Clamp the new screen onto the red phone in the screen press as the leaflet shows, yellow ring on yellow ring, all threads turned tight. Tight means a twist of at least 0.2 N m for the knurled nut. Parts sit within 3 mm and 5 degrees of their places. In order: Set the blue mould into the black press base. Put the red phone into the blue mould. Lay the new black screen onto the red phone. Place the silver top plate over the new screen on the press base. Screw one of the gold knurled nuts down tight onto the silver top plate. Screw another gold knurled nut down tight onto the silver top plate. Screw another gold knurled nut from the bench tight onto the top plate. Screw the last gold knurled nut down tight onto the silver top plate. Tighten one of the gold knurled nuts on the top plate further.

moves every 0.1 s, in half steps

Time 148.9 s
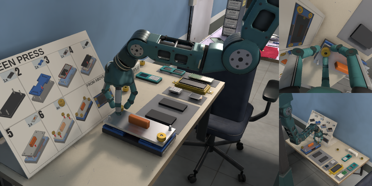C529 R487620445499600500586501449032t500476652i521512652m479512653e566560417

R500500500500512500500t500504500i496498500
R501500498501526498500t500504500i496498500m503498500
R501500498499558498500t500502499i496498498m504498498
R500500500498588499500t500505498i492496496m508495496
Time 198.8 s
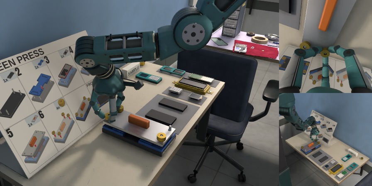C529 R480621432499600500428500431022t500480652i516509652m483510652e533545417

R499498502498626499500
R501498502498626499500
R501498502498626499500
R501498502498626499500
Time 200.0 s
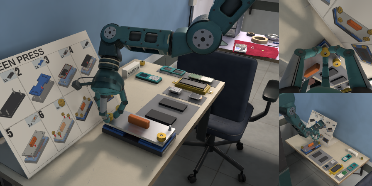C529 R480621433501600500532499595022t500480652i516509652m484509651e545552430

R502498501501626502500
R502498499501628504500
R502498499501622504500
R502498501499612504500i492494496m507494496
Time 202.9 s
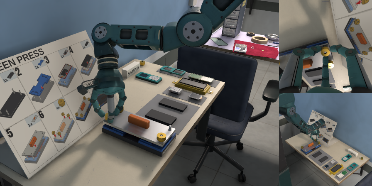C529 R480620433499600501468499595031t500476652i520512652m480512652e536546431

R498498499500374500500
R501500498500374500500
R501500498501374498500
R501498498501374498500
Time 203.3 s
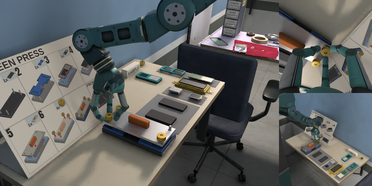C529 R480620433499600500406499534032t500476652i521512652m479512652e523536428

R499498498500374500500
R501500498500376500500
R502500499502376501500
R502500499502374501500
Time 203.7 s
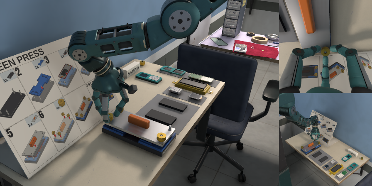C529 R480620432500600499414499448032t500476652i521512652m479512652e527541420

R502502501502374501500
R502500501502374501500
R502500501502374501500
R502500501502374501500
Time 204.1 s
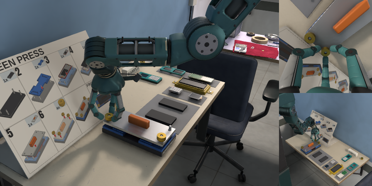C529 R480620432500600499487499401032t500476652i521512652m479512652e543552416

R502502501500376500500
R502502499500376500500
R502500501499380502500
R501500502499386502500
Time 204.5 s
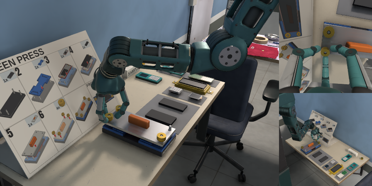C529 R480620432501600500568499427032t500476652i521512652m479512652e557559417

R499500502499402502500
R498500501501440502500
hold
hold
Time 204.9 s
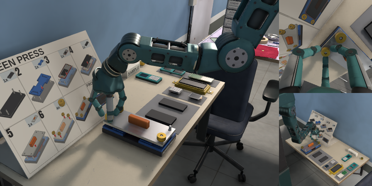C529 R480620433499600500594501465032t500476652i521512652m479512652e562560419

hold
hold
R502500501
R502502501
hold
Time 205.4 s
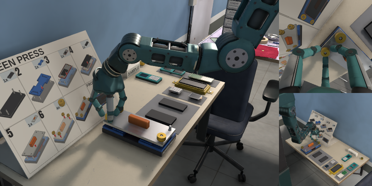C529 R480620433500600500594500465032t500476652i521512652m479512652e562560419

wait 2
Rt500505500i495497500m504497500
R500500500500504500500t500511500i490494500m509495500
R500500500500512500500t500511500m509495500
R500500500500526500500t500503498i494497497m506497497
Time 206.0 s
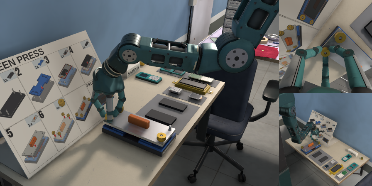C529 R480620433499600500592501461023t500481653i516510654m483510654e562560419

R502502499499558498500t500511493i484491489m516491489
R502504499499588498500t500520487i474485480m527485480
R500502500500608500500t500526484i470483476m531482476
R500498500500618500500t500527483i468482474m533481474
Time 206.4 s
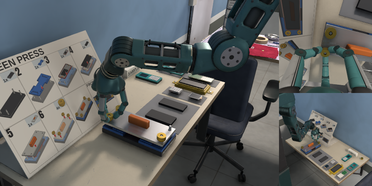C529 R480621432500600499559499419020t500481651i515509651m484509651e556558417

R500498500500624500500
R500498500500626500500
R500498500501624498500
R500498500501624498500
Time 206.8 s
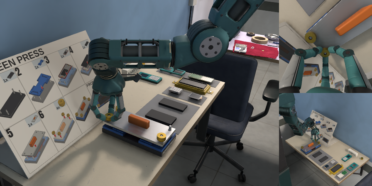C529 R480621432499600499485499401020t500482651i515508651m484509651e541551416

R499498502501624498500
R499498502500624500500
R499496502500608500500
R501496502498586499500
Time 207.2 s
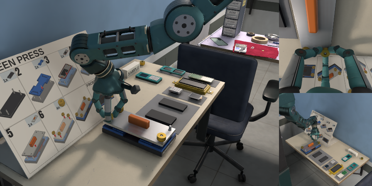C529 R480621432499600500411500455020t500482651i515509651m484509651e526540420

R501498502498572499500
R501498502500568500500
R501496502500566500500
R501498502500566500500
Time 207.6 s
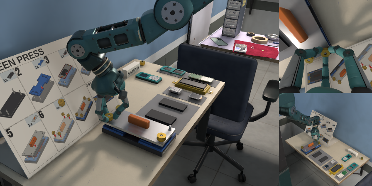C529 R480621432500600501400500502020t500482651i515509651m484509651e522535425

R501498502498566501500
R501496502499566502500
R501496502499568502500
R501498502499568502500
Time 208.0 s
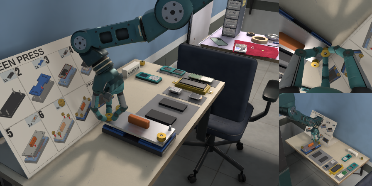C529 R480621432500600501412500548020t500482651i515509651m484509651e524536429

R503498503498554501500
R504496501499536502500
R504496501500526500500
R502498501500524500500
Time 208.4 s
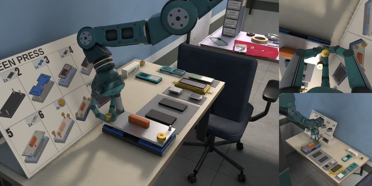C529 R480621432500600500430500572020t500482651i515509651m484509651e528540430

R504498501499522502500
R504496501499522502500
R504496501499534502500
R502498501499552502500
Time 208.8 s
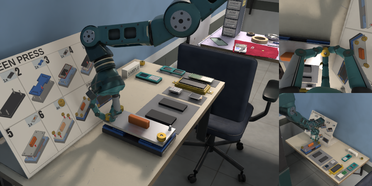C529 R480621432501600500445500583020t500482651i515509651m484509651e531542431

R504496501499552502500
R504496501499538502500
R504498501499526502500
R502496501500522500500
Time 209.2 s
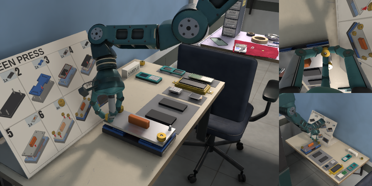C529 R480621432500600499471501596020t500482651i515509651m484509651e536546431

R502496501502522501500
R504496501501524502500
R504496501501536502500
R502496501499552502500
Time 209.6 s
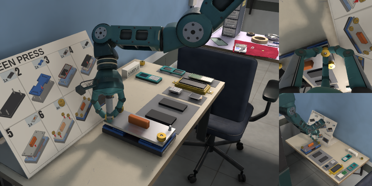C529 R480621432501600500489500599020t500482651i515509651m484509651e539549431

R502496501499552502500
R504496501499538502500
R502496501499528502500
R502496501501524502500
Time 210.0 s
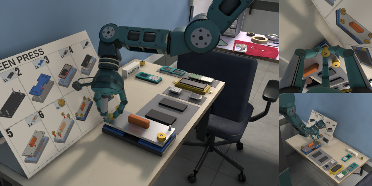C529 R480621432501600499517500599020t500482651i515509651m484509651e544552430

R502496501501524502500
R502496501501524502500
R502496501499524502500
R502498501500492500500t500526484m532480473
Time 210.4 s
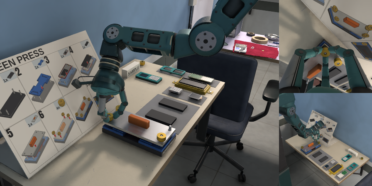C529 R480621432501600500532500595020t500482651i515509651m484509651e547554429

Rm532480473
Rm532480474
hold
Rm532480474
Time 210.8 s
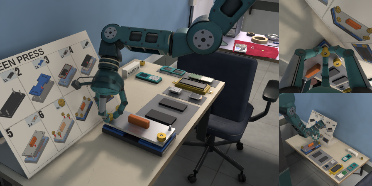C529 R480621432501600500525500597020t500482651i515509651m484509651e546552430

R502498499501504502500m532480474
R504496499501512504500m532480474
R504494499501522504500m532480474
R504494499501532504500m532480474
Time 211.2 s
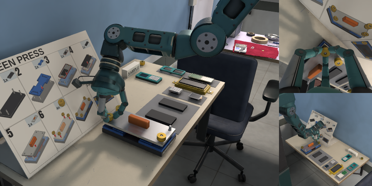C529 R480621432500600500535500594020t500482651i515509651m484509651e548554429

R504494499501540502500m532480474
R504494499499546502500m532480474
R502496499499546502500m532480474
R502496499499546502500m532480474
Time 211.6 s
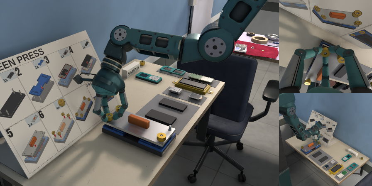C529 R480621432500600500561500579020t500482651i515509651m484509651e553556427

R502494499501548502500m532480474
R502494499501548502500i468481474m532480474
R502496499501540502500i468481474m532480474
Ri468481474m532480474
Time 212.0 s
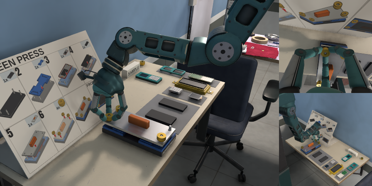C529 R480621432500600500580500560020t500482651i516509651m484509651e557558425

R502494499499510502500i468481474m531480474
Ri468481474m531480474
Ri468481474m531480474
R502498499500500500500i468481474m531480474
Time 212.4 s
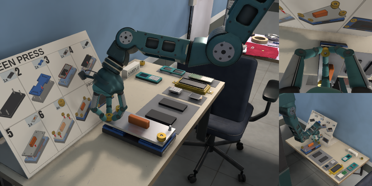C529 R480621432500600499581500559020t500482651i516509651m485509651e558558425

Ri468481474m531480474
Ri468480474m531480474
Ri468480474m531480475
R502498499501502502500t500518491i477486485m522486485
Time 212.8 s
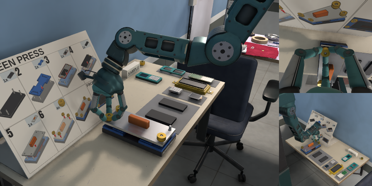C529 R480621432501600499580500559020t500482651i516509651m485509651e557558425

R502496499t500504498i494496497m506496497
R502494499501504502500t500499500i501500500m499500500
R502494499501504502500t500499500
Rt500499500i501500500m499501500
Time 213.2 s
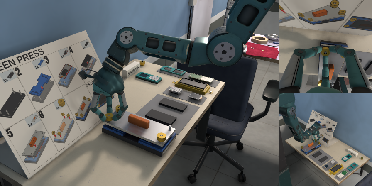C529 R480620432500600500581500558024t500479652i518510652m483510651e558558424

Rt500498499i501500499m498501499
Rt500497499i502501499m497502500
Rt500497499i502501499
Rt500499500
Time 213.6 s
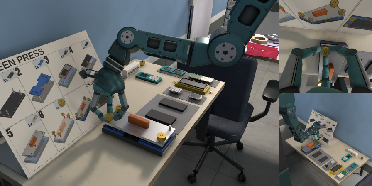C529 R480620432499600500581501558031t500476651i521512651m480511651e558559424

Rt500499501i502501501m498501501
Rt500499501i502501501m497502501
Rt500498501i502501501
R499492502500498500500t500498501
R499474502500490500500i501501500
R499460502500472500500m499501500
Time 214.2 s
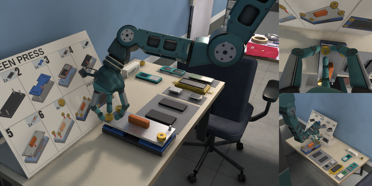C529 R480618432499600500580501560036t500474652i522513652m478513652e558559424

R496466507502440501500
R490480514502410501500
R479488521501394498500
R472490527501390498500
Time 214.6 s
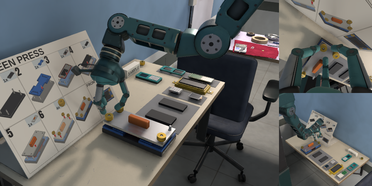C529 R479613435499600501536500593037t500474652i523513652m477513652e548554429

R470492531501388498500
R476496526500386500500
R484494520500388500500
R496496515501388498500
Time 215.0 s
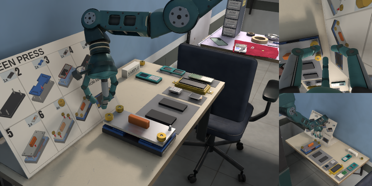C529 R473612441498600500458499591037t500474652i523513652m477513652e528538436

R507498512502388499500
R514498510502386501500
R512500508501388498500
R506500510501388498500
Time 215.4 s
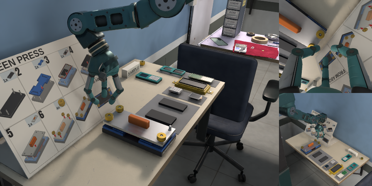C529 R475611443499600500406499533037t500474652i523513652m477513652e519529434

R501500513502386501500
R503500513502386501500
R509500511502388499500
R520502512502390499500
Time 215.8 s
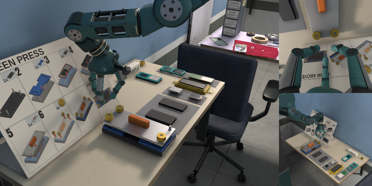C529 R475611446499600499407499464037t500474652i523513652m477513652e523536427

R538502511502396501500
R558502514502400501500
R581502516502400501500
R600502522502400501500
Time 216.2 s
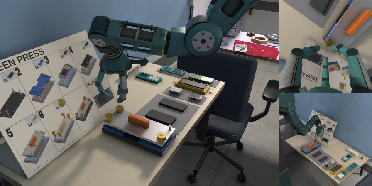C529 R486611449499600500464499407037t500474652i523513652m477513652e546553423

R605500546502424501500
R597500577502456501500
R581500587500482500500
R568502577
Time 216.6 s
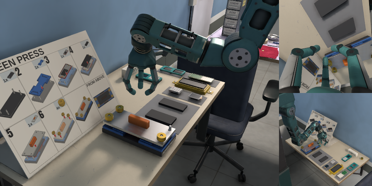C529 R506611462499600500501500400037t500474652i523513652m477513652e569561422

R542502549
R517502519
hold
hold
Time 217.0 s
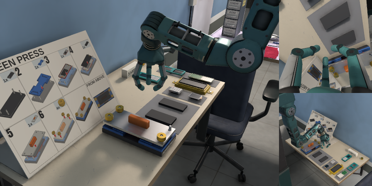C529 R512612468499600500501500400037t500474652i523513652m477513652e572562423

hold
hold
R498500501
hold
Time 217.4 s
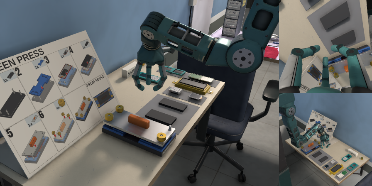C529 R512612468499600500501500400037t500474652i523513652m477513652e572562423

hold
hold
B501500498
B506500491
R499500502 B514500477
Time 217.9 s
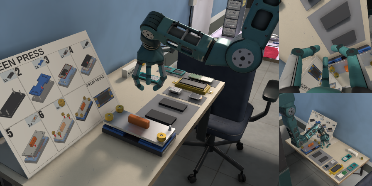C529 R511611469499600500500500400037t500474652i523513652m477513652e571562423

B523499461
B531498447
B538498437
R498502506 B543497430
